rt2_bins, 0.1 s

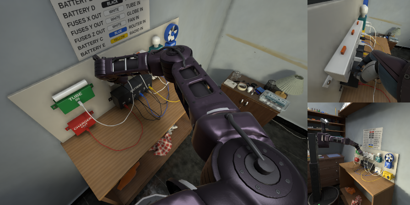R 642 -219 1030, 51 18 -84, 0 -98 -20, 0, tips 10 31 103, 13 49 105, 6 38 53, -8 36 47, -19 35 43. Base. Head -37 50. Camera 110 -50 1501, 51 -38 -77, -60 -80 0

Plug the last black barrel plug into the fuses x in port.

0 129 129 128 128 128 127 255 128 128 128 128 128 128 128 128 128 128 128 128 128 128 128 128 128 128 128 128
